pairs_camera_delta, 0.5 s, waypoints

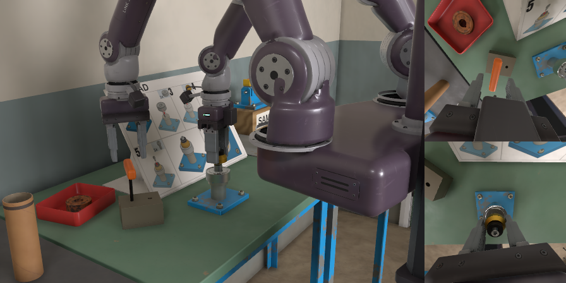R 12 31 1065, 3 96 28, 44 -27 86, 41. L -179 25 963, 3 96 29, 96 -11 27, 50. Base. Camera 456, -2 -96 -29

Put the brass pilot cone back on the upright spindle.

R: position x=+0 y=+5 z=+1 grip=-6 | L: position x=+0 y=+0 z=+0 | base forward=+0 left=+0 turn_left=+0.0
